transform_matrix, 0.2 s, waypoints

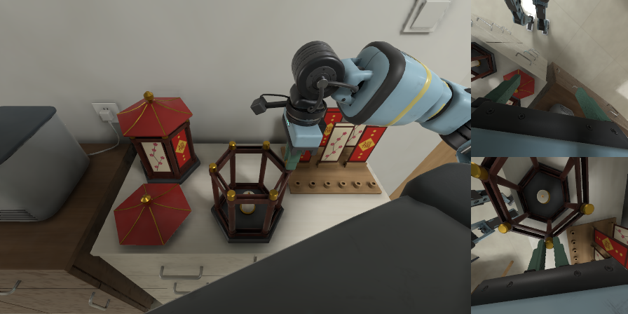R 362 -273 231, 0 1 -100, 92 -38 0, 16. L 270 226 371, 0 0 -100, 0 100 0, 110. Base. Head -23 46. Camera 109 -31 578, 64 -27 -72, -39 -92 0
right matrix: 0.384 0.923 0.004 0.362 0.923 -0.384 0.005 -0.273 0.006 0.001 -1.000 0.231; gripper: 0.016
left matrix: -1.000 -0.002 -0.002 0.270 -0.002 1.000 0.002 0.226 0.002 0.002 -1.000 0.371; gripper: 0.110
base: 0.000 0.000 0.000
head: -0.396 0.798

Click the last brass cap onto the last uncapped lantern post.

right matrix: 0.384 0.923 0.004 0.362 0.923 -0.384 0.005 -0.273 0.006 0.001 -1.000 0.227; gripper: 0.000
left matrix: -1.000 -0.002 -0.002 0.270 -0.002 1.000 0.002 0.226 0.002 0.002 -1.000 0.372
head: -0.394 0.797
